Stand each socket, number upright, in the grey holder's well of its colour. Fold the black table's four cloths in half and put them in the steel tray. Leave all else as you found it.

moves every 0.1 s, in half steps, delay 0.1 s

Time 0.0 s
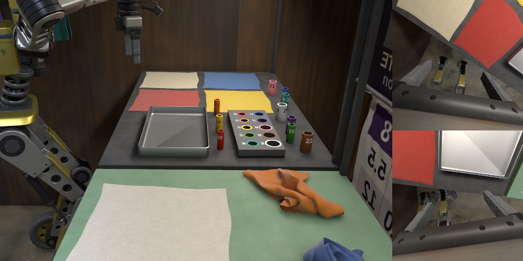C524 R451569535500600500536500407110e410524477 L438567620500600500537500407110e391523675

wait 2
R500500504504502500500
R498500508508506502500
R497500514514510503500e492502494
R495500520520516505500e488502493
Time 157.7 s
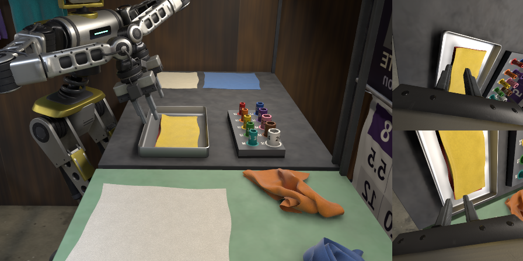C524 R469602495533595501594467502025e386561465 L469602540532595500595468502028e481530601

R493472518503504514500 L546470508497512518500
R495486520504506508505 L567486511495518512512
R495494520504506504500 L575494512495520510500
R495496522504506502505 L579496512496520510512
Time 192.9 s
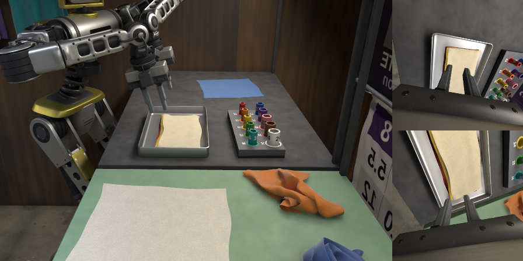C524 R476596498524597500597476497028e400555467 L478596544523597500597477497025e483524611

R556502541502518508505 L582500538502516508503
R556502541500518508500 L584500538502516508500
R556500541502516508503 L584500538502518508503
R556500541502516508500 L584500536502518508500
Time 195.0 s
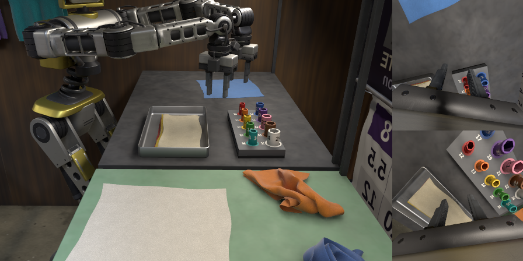C524 R518596530500600500589500455044e449551510 L539596570500600500589500455044e496541628

B501500512
B502500525
R502500504 L502502502 B503500538
L502502504 B504500549
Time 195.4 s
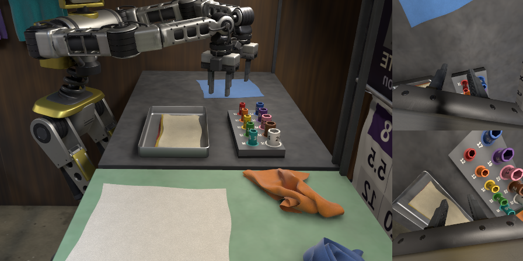C524 R521596534500600500591500459044e453551512 L540596576500600500591500458044e495541632

L500500504 B505500558
B505501565
R500500502 B505501570
L500500502 B505500573
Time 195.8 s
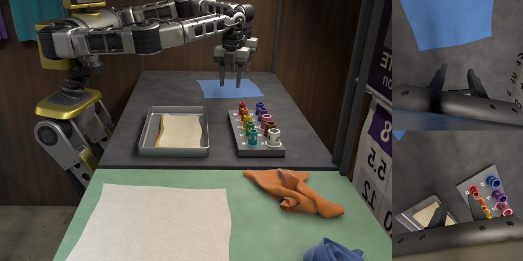C524 R531596558500600500597500475044e468551524 L543596602500600500597500475044e488541649

B506500574
B506500572
R502500500 B505500567
B504501560
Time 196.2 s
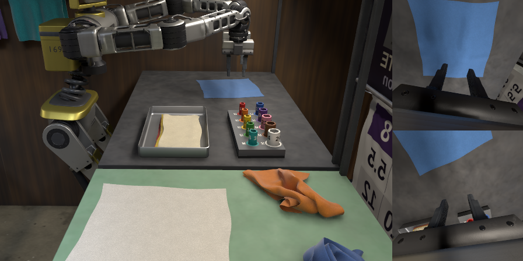C524 R538596590500600500600500498044e484551543 L540596635500600500600500497044e476541669

B504501552
L500500498 B504500542
R500500498 B503500530
R500500496 B501500517
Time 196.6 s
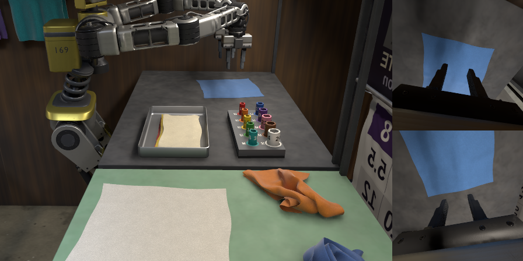C524 R539596614500600500599500514044e493550559 L533596659500600500599500514044e464541682

R500500496 L502500496
hold
R502500498
L500500502
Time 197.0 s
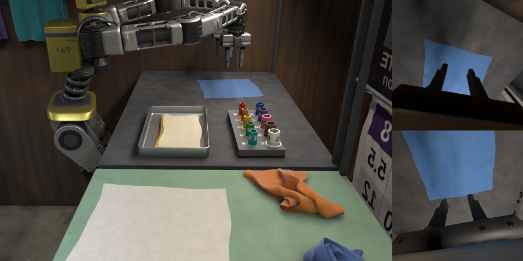C524 R539596617500600500599500517044e495551561 L531596662500600500599500517044e462541683

hold
hold
hold
R500510500 L500508500
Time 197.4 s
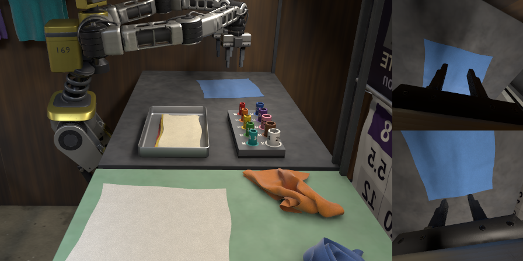C524 R539596617500600500599500517044e495551561 L531596662500600500599500517044e462541683

R502520498 L500518498
R504530496500502500500 L502528498
R502538496 L502538498
R502548496 L504548496500502500500
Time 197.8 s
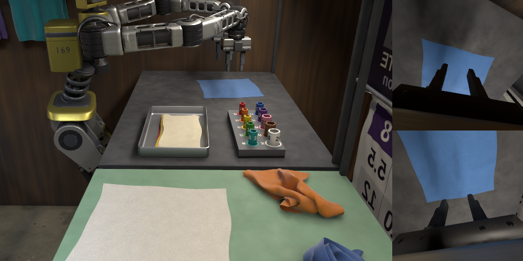C524 R539601617500600500599500516044e495553560 L531601662500600500599500517044e463543683

R502554496500502500500 L504556496
R502558496 L504558496500502500500
R502556496 L504556496
R502550496 L504548496500502500500
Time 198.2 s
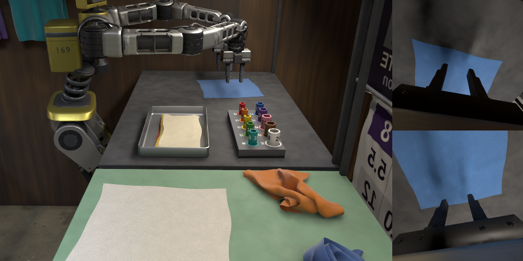C524 R539613616500600500599500515044e495559559 L532613661500600500599500515044e464549683

R502542496500502500500 L504542498
R500534498 L504534498
R500526498 L502526498
R502518498 L502518498
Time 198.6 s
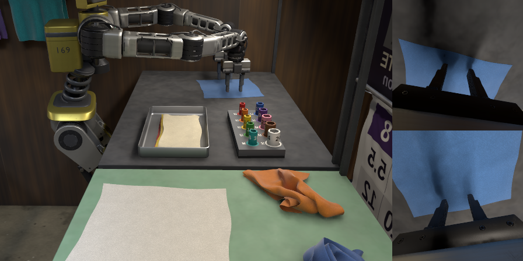C524 R540622615500600500599500514044e495564558 L533622660500600500599500515044e465554681

R502510498 L502512500
R500504500
hold
hold
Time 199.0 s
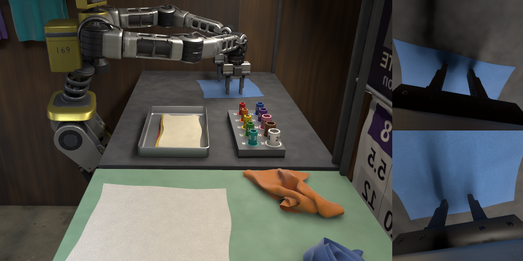C524 R540624615500600500599500514044e495566558 L533624660500600500599500515044e465556680

R500502500 L500502500
R500504500 L500504500
R500504500 L498506500
R500504500 L500506500
R498506500 L500508500500500500497
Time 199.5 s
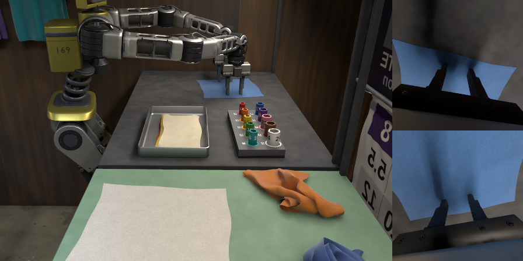C524 R540625615500600500599500514044e495566558 L533625660500600500599500515044e465556680

R500506500 L500508500500500500496
R500508500 L500508500500502500510
L500508500500502500503
hold
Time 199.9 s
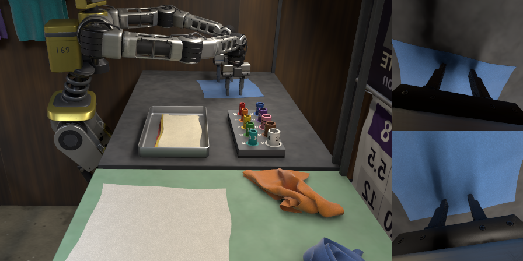C524 R540625615500600500599500514044e495566559 L534625660501600500599499514053e465556680

hold
L500508500500500500497
hold
hold
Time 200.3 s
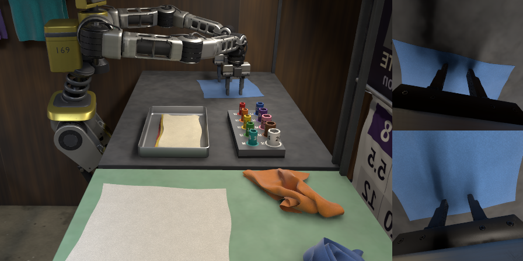C524 R540625615500600500599500514044e495566559 L533625660500600500599500514042e465556680

hold
R500506500500500500494 L500508500500498500496
hold
R500508500
hold
R500508500500500500495 L502508500500500500494
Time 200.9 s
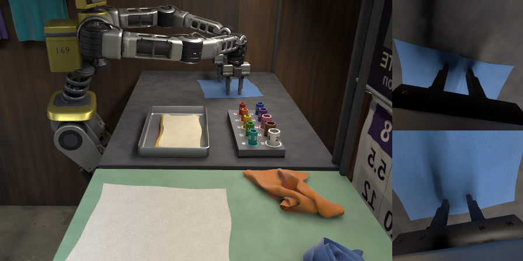C524 R540625615500600500599500514038e495566558 L533625660500600500599500515039e465556680

hold
hold
hold
R502508500500500500495 L502508502498500500495
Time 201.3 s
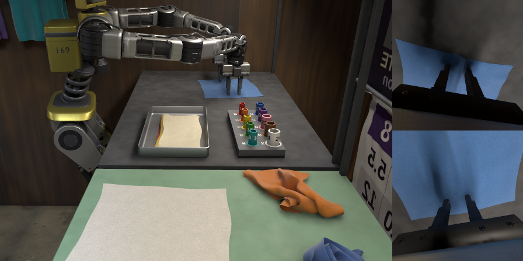C524 R539625615500600500599500515034e495566558 L533625660500600500599500515034e465556680

hold
L500508502500500500500
hold
R504508500500500500493 L500508500500500500494
hold
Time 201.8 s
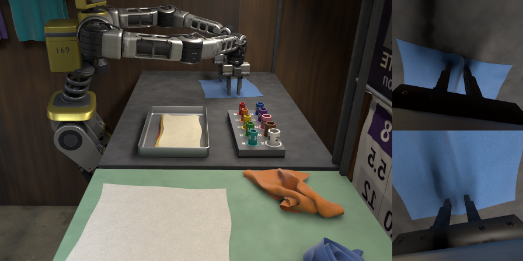C524 R539625615500600500599500515030e495566558 L533625660500600500599500514029e465556681

L502510502
R502506500 L502508502
R502506500500502500495 L502508502500500502494
R502508500
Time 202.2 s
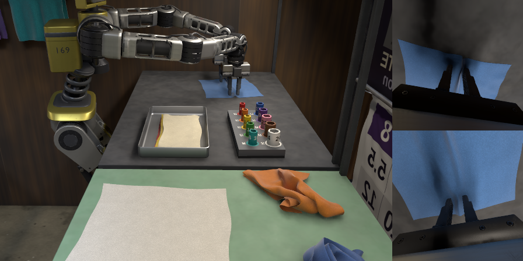C524 R540625615500600500599500515019e495566558 L533625660500600500599500514018e465556681

R502508500500500500500 L500508500500500500500
hold
R502508500500500500495 L500510500500500500495
hold
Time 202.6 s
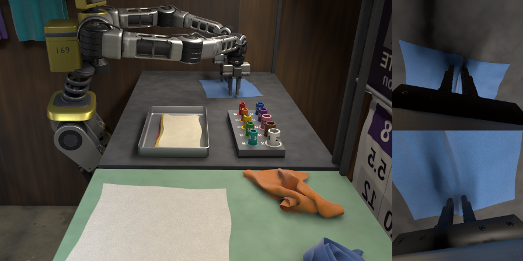C524 R540625615500600500599500514014e495566558 L533625660500600500599500514014e465556680

hold
hold
R502508500500500500494 L500510500500500502494
hold
hold
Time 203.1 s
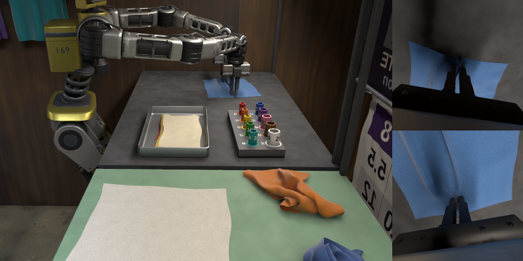C524 R540625615500600501599500514007e495566558 L533625660500600500599500514009e465556680

hold
R502508500498500500495 L500510500500500500495
L500510500500500500495
R502508500500500500500 L498510506
hold
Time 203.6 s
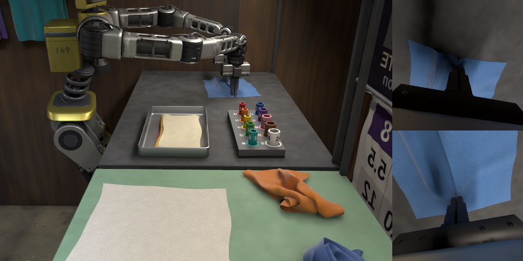C524 R540625615500600500599500514002e495566559 L533625660501600500599499514004e466556680

hold
L498510506500500502490
hold
hold
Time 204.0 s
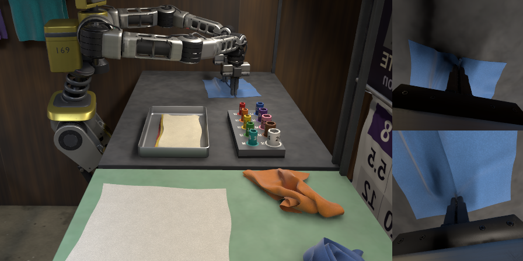C524 R540625615500600500599500514002e495566559 L533625659501600500599500514002e465556680

hold
R502506500
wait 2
R502496500 L498500506
R502484500498500498500 L498490506502500500500
R502470498 L500472506
R502456496500500498500 L500458504502500498500
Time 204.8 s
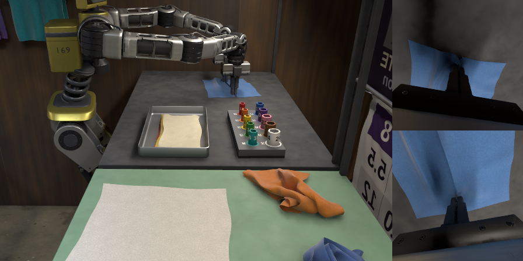C524 R540624616500600500599500515002e495565559 L533624660500600500599500514002e465556681

R502444496500502496500 L500446502502500498500
R502434496500502496500 L500436502502500498500
R502426498500500496500 L500426504500500496500
R500420498500500496500 L500422504500500496500
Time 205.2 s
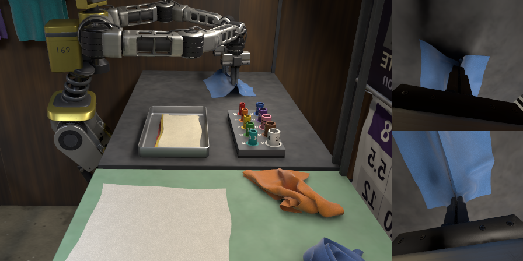C524 R540612615503600500599497514002e496560557 L533613660502600500599498514002e464550682

R500418498498500496500 L500418504502500496500
R502420496498500496500e496452504 L500418500502500496500
R502424494500502496500 L500424498502498496500
R504428490500500496500 L502428496502498496500
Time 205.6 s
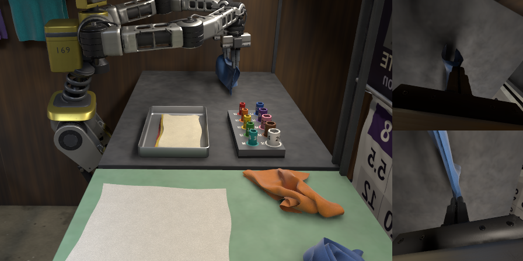C524 R540594615506600500599494515002e496551557 L533595660506600500599495514002e462541683

R509438484500496494500 L501438486502496496500
R513450475500492494500 L499448478502490494500
R522462467502482494500 L494460466504482494500
R532474460504474494500 L492470454504474494500
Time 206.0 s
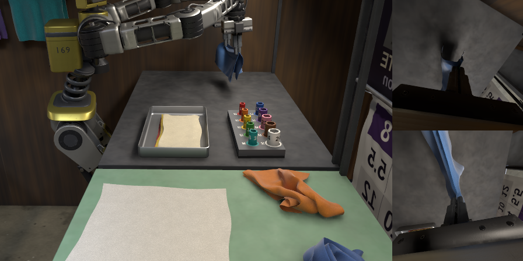C524 R541581612510600501598490518002e495544555 L533582656509600501598491518002e461535681

R538484454504470492500 L491482444506470494500
R538490452504470492500 L491490438506470492500
R536494452504472492500 L493492438504470492500
R532494454504474492500 L493492440504472494500
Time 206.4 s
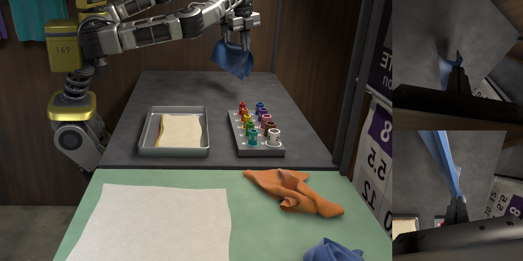C524 R549576603514599506591485538002e496543548 L532577645514599507592485537002e462530676

R528494461502476494500 L493494446504476496500
R524496467502480496500 L496496454504478496500e502486462
R521496475502484496500e497494482 L496498464504482496500
R515496481502488496500 L497498470502486496500
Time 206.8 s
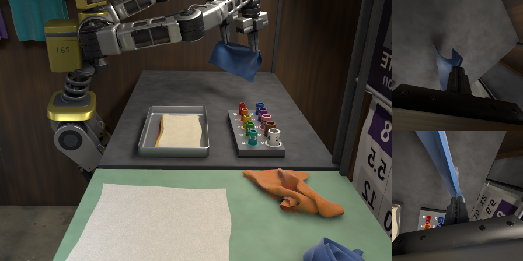C524 R555575594517598512582480553002e496544541 L531575633517598511582480553002e463527668

R511496485500492496500 L497498480502490498500
R508500492500494498500 L499500488502494500500
hold
L498502500
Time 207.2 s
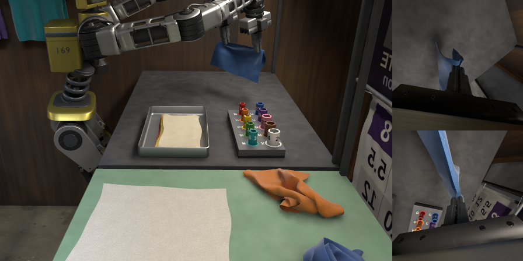C524 R557574591518597514578478559002e496543539 L530575627518597514578477558002e464526663

R500500500
hold
hold
hold
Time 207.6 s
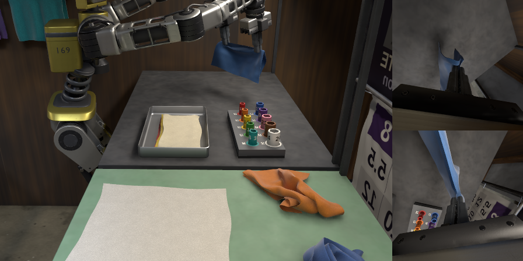C524 R557574591518597514577478559002e496543539 L530575627518597514578477559002e464527663

B500500496
B499500487
B498500475
R500500496 L498500498 B497500462
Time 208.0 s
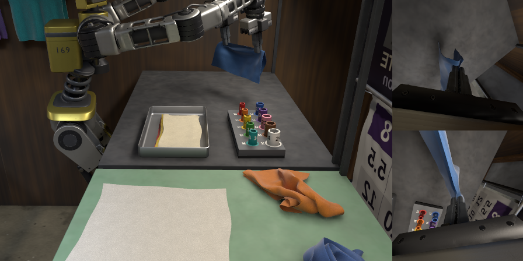C524 R557574589518597513578478558002e495543537 L531575625518597514579478557002e465527662

B497500451
B496500442
B495500435
R500500498 L498500500 B495501429
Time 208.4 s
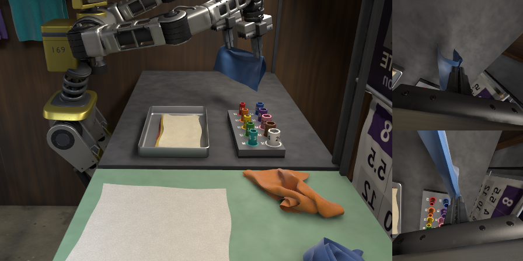C524 R553574565520597511586478546002e484543523 L532575605520597511586478545002e472527651

B495501426
B495500426
B495500427
B496500431
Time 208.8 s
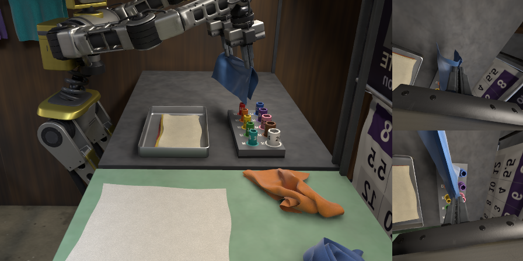C524 R541574531522597506594477526002e464543505 L529575574522597506594477525002e481527633

B496501437
B496501445
B497500454
B498500465
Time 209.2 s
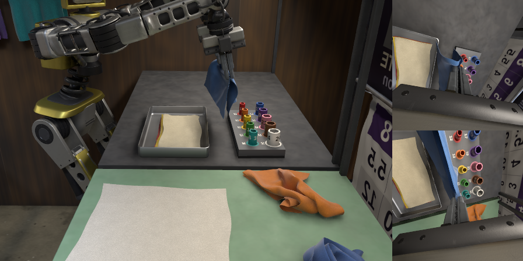C524 R523574503522597502597477507002e443543494 L521575548523597502597477506002e485527615

L502502504 B498500477
R502500502 B499500490
R502500504
L502502504
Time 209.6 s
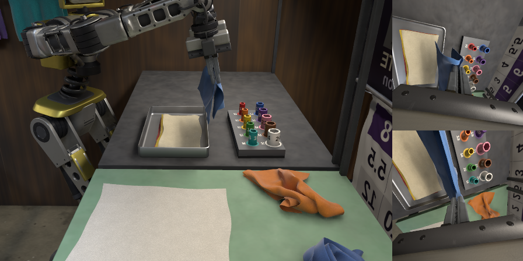C524 R515574494523597500597477499002e434543491 L516575539523597500597477499002e486526608

hold
hold
L500500500500500500500
hold
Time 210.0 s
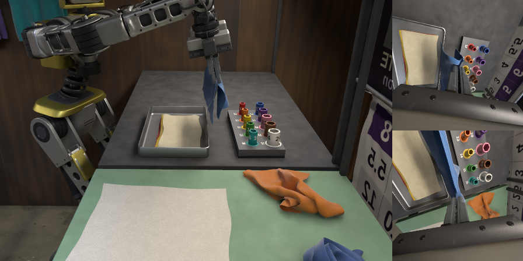C524 R516574494522597500597478499002e435543491 L516575539523597500597477499002e486527609

R500500500
hold
hold
hold
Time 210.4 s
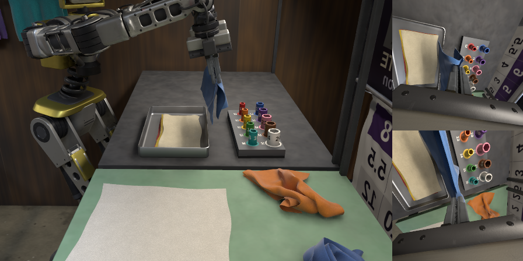C524 R516575494522597500597478499002e435543491 L516575539523597500597477499002e486527609

hold
hold
hold
hold
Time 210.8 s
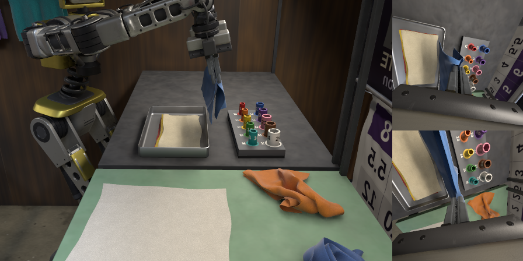C524 R516575495522597500597478499002e435543491 L516575539523597500597477499002e486527609

hold
hold
hold
hold
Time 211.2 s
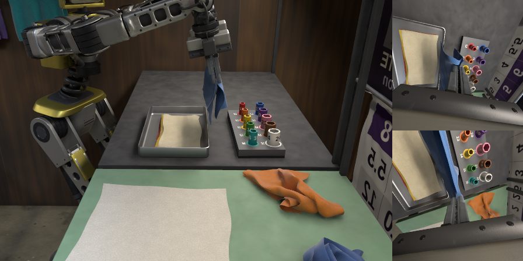C524 R516575495522597500597478499002e435543491 L516575539523597500597477499002e486527609

hold
hold
hold
hold
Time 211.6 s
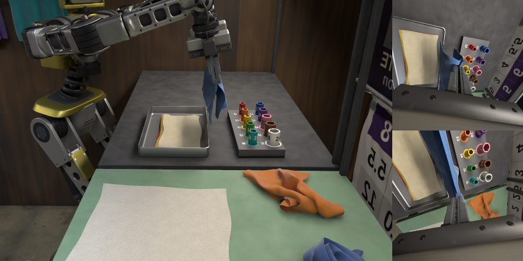C524 R516575495522597500597478499002e435543491 L516575539523597500597477499002e486527609

hold
R506506500500500498500 L504504502
R514512501 L508510504500498498500
R520520503500498496500 L516518505500498494500
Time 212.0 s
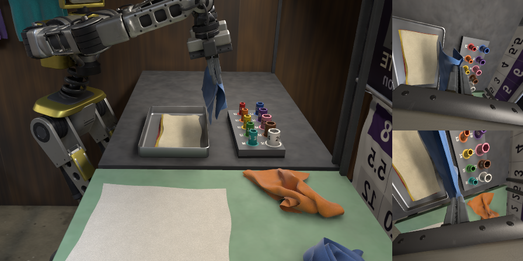C524 R517575495523597500597477499002e435543491 L517575539523597500597477499002e486527609

R524522505500498494500 L522522507500498494500
R524524505500498492500 L522524505500496494500
R524528503500498492500 L518526505500496494500
R520530503 L514530505502498494500
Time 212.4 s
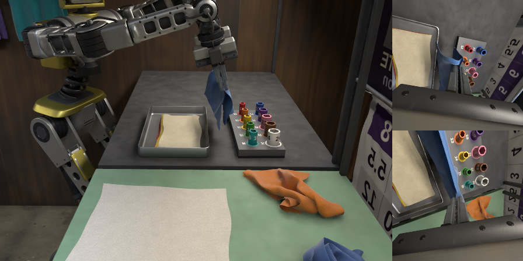C524 R522581496528596501596472501002e437546493 L521580541527596500596473502002e487528610

R512530503500498498500 L510532504
R506534500 L506534502
R500536498 L500536500
R498536498 L498536500
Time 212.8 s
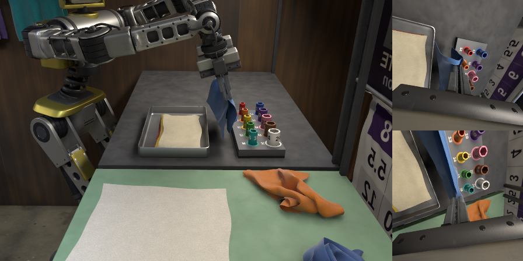C524 R524588496529596501596471502002e438550493 L523588541529596501596471502002e489531610

R496532500 L496534502
R490528500 L490528500
R482522499 L482522501
R472516497 L474514499500500498500
